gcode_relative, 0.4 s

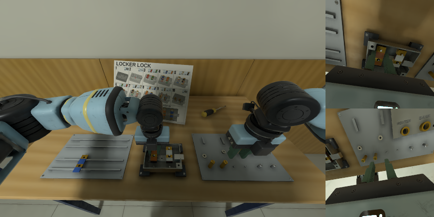R 384 -241 103, 0 0 -100, 1 -100 0, 29. L 431 34 39, -1 0 -100, -2 -100 0, 23. Base. Head 0 40. Camera 209 0 443, 77 0 -64, 0 -100 0

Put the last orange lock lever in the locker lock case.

T2 G91 G1 X0.0 Y-0.1 Z-0.7 A0.0 B0.0 C0.0 S37.9
